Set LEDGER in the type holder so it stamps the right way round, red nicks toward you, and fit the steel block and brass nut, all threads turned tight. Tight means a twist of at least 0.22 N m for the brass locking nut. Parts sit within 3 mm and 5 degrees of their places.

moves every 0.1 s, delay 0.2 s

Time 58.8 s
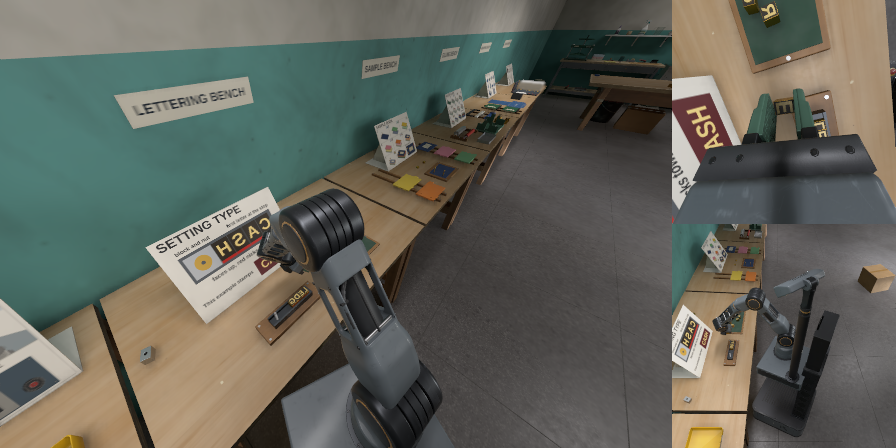C541 R473658372540584536566501425024e491557306

R480503457500495500500
R483504463499496500500
R487506471499497500500
R492510482
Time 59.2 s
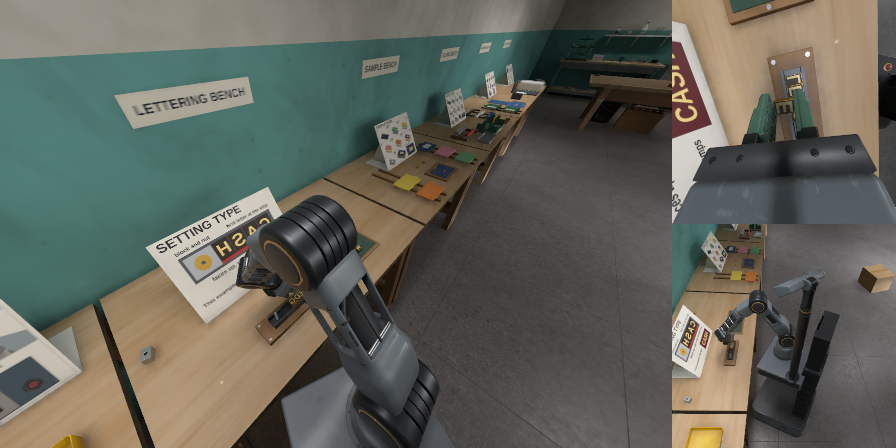C541 R462659351536584540573501432024e488554297

R496511492
R499507497
R499502499
hold
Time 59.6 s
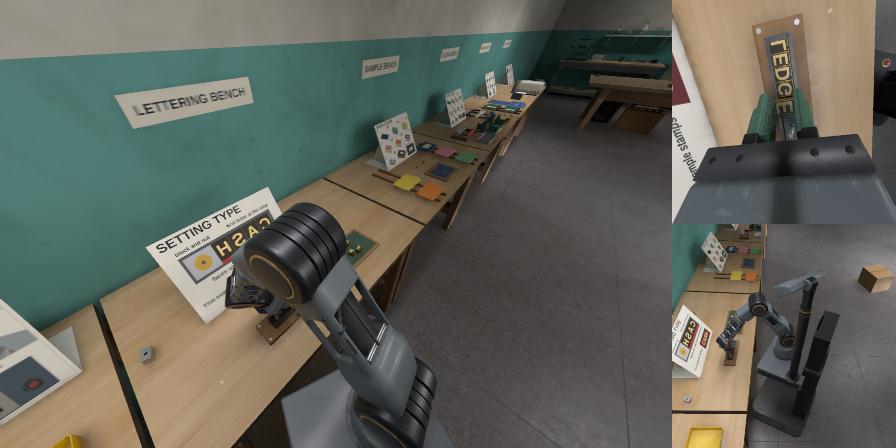C541 R458662342535585540575500434024e485554294

hold
R500505500500499501500
R499511499
R499512499
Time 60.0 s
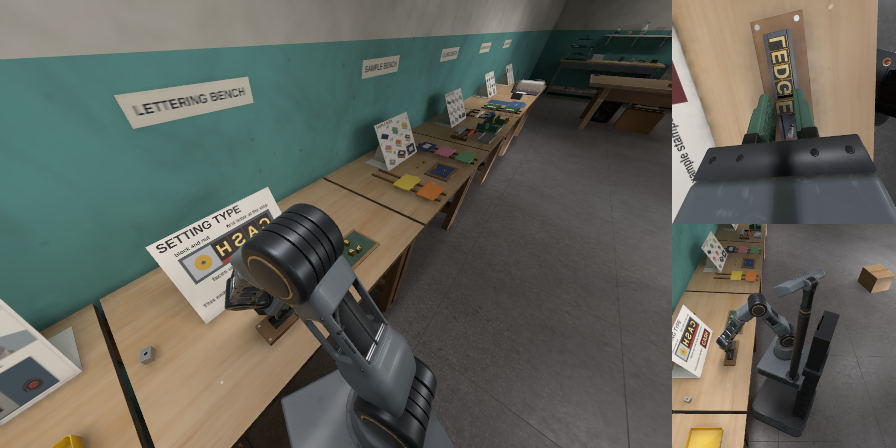C541 R458664342535585540575500433024e484555294

R499510500
R500510500
R501508501
R502505502
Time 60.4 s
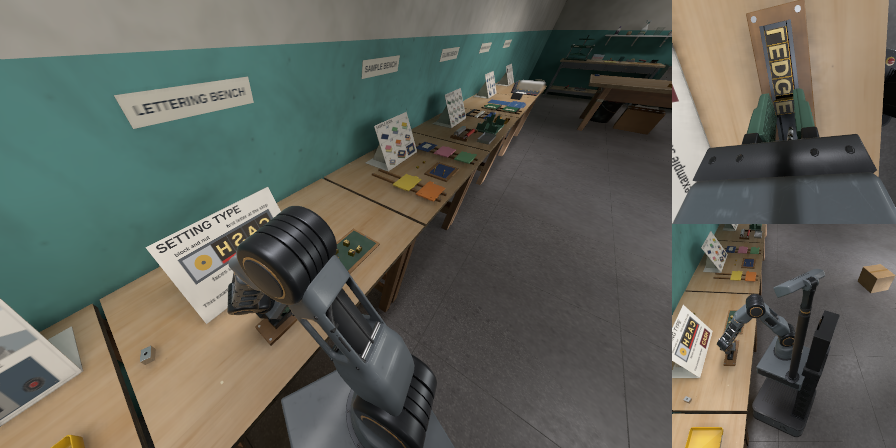C541 R457668341534585540575501434024e482557296

R502502503
R502500502
hold
hold
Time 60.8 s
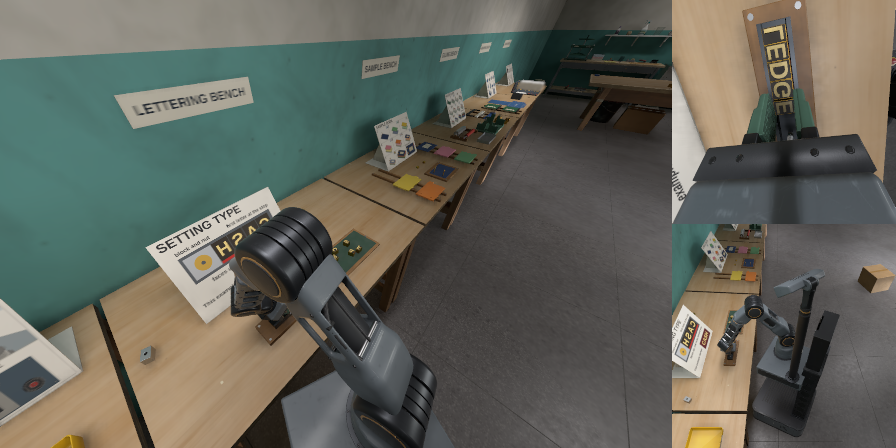C541 R458671342534585540575501434024e480558297

hold
R500500501500501500510
R500500501500501500508
hold
hold
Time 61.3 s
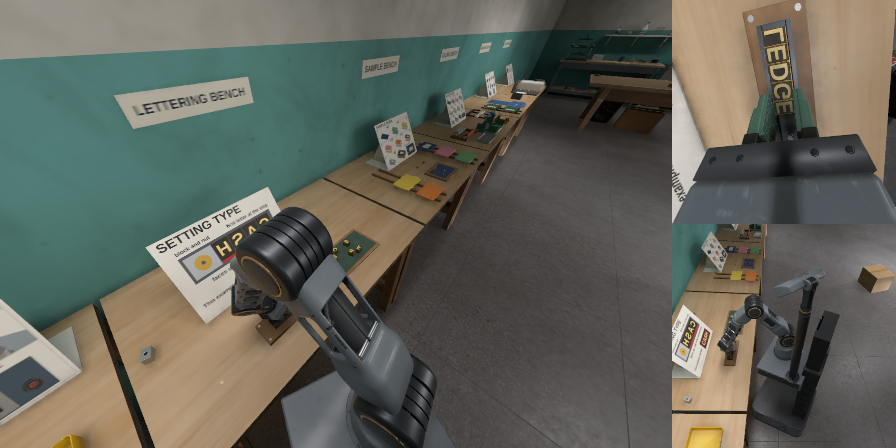C541 R458671342534585540575501434024e480558297

hold
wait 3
R500492500
R501484501
R505481508500499500500
